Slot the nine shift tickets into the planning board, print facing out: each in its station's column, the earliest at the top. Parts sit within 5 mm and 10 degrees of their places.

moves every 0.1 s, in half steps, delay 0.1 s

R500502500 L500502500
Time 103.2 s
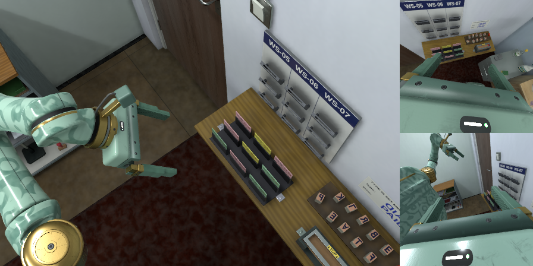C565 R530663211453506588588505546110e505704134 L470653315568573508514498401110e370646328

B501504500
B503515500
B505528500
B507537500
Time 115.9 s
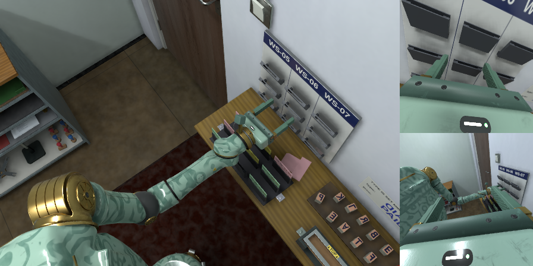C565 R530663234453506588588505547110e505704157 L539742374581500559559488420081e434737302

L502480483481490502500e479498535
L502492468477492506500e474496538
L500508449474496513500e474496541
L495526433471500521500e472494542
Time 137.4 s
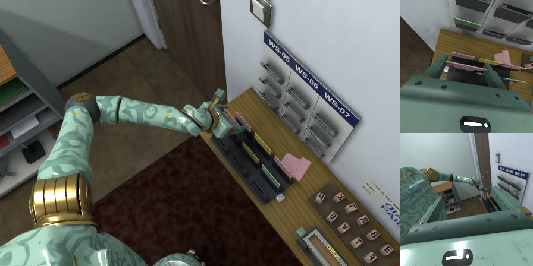C565 R530663234453506588588505547110e505704157 L503749374554575538558499419083e403694360

L555414459506500485500e535518496
L561422454508502481500e543532489
L566428451509502480500e552544482
L569432448510500477500
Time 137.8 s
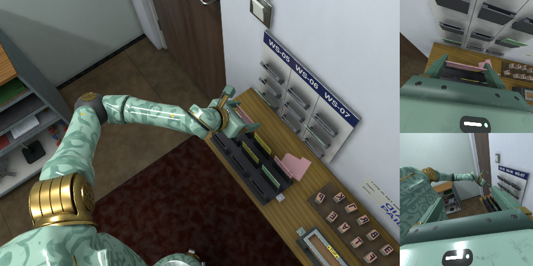C565 R530663234453506588588505547110e505704157 L513733367561568541558497418083e408698359

L573436447510500477500
L575440446508502478500
L579442448508502481500
L582448453508500481500
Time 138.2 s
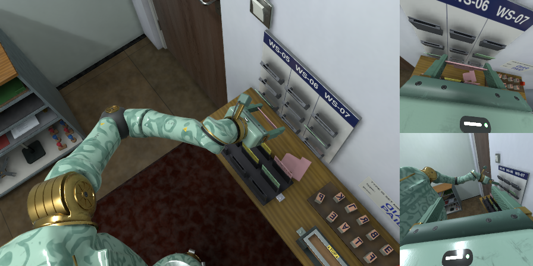C565 R530663234453506588588505547110e505704157 L529718356571555544556494418083e423708353

L583454460506500485500
L579462471504502489500
L568476489502502493500
L552490505
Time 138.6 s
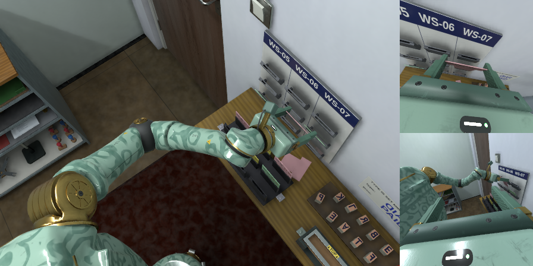C565 R530663234453506588588505546110e505704157 L546708347576545547555492417083e441711345

L534502514
L520506512
L508506507
hold
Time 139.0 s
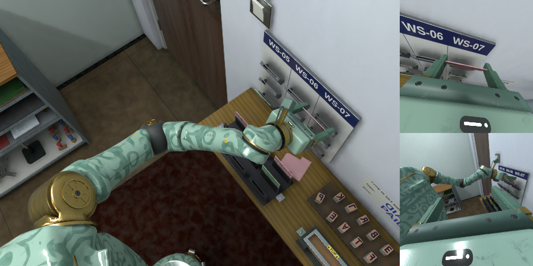C565 R530663234453506588588505546110e505704157 L555706348577544546555492417083e448709343

L498504501
hold
L500502503
L504504505
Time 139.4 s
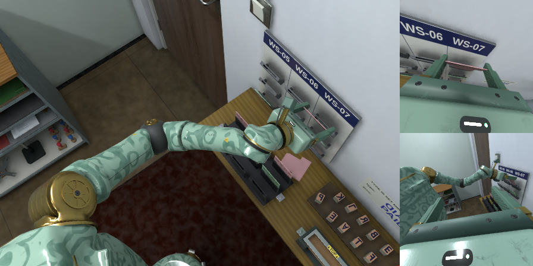C565 R530663234453506588588505546110e505704157 L555707349577544546555492417083e448709343

L509508508
L510510510
L506510508
L502510509
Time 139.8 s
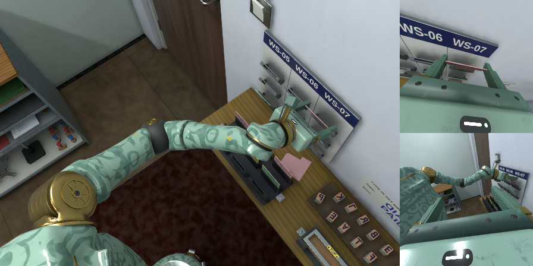C565 R530663234453506588588505546110e505704157 L557708350577544546555491417083e448709343

L501512507
L504516505504498502500
L508522501508496504500
L514534502509494505500
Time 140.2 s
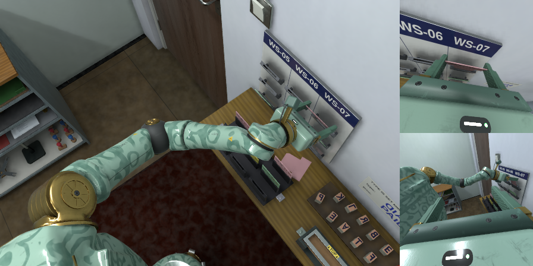C565 R530663234453506588588505546110e505704157 L558711351576543548556494417083e449709342

L518542506507494505500
L517544509505496503500
L513540507
L507526505
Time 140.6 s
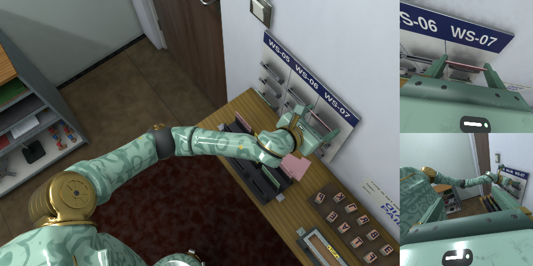C565 R530663234453506588588505546110e505704157 L562720353573543552558499419083e452710339

hold
hold
hold
L500502500500500500500
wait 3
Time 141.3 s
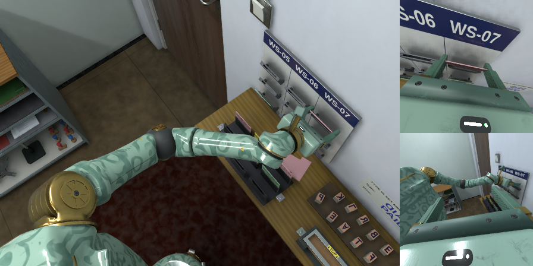C565 R530663234453506588588505546110e505704157 L562720353574543552558499419083e452711339

L500502500500500500511
hold
hold
L491500495
